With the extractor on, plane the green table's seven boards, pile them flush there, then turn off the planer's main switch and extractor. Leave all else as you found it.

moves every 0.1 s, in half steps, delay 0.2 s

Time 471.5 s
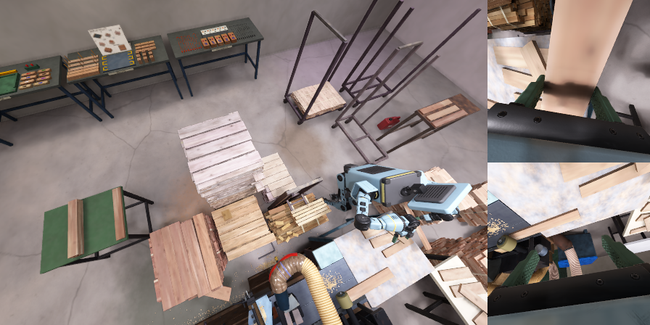C567 R824848233517579441596500527110e744827258 L916901281458591492589542516075e988863347

B500497582
B500497581
L499498501 B500497581
B501497579
B501498576
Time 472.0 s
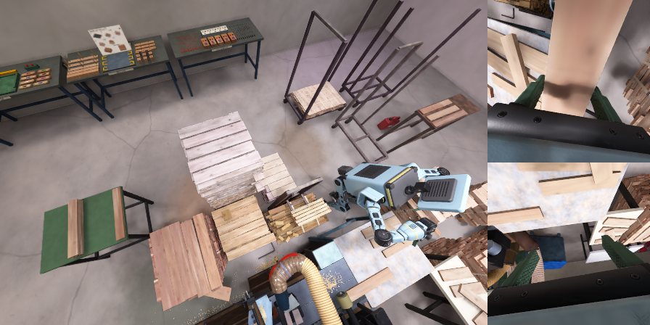C567 R861848233534579448584500555110e778827233 L934900307463591480580542542075e984863392

B501498572
B500498567
B500498560
B500498553
B500498546
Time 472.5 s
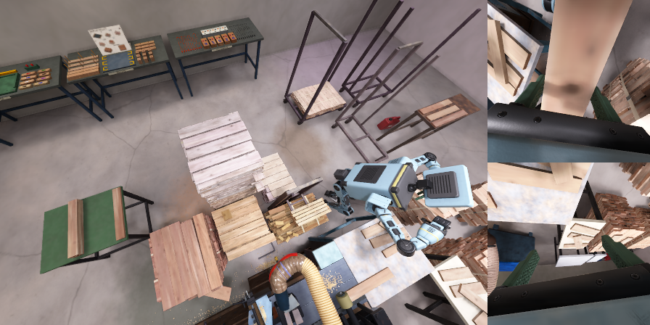C567 R894848243546579459566500575110e812827220 L944901333469591471566542562075e969863428

B500498538
B500499529
B500500519
B500500509
hold
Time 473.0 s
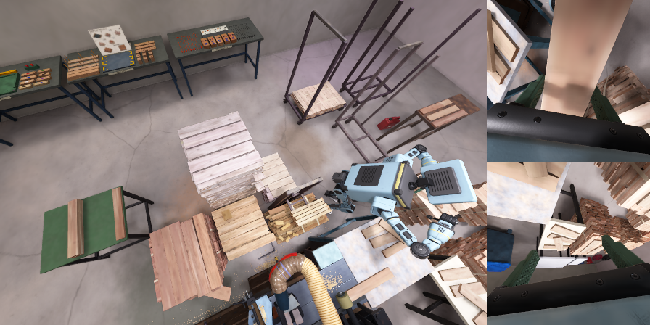C567 R909848251552579467554500584110e830827218 L946901349474591467556542571075e959863444

hold
hold
hold
hold
hold
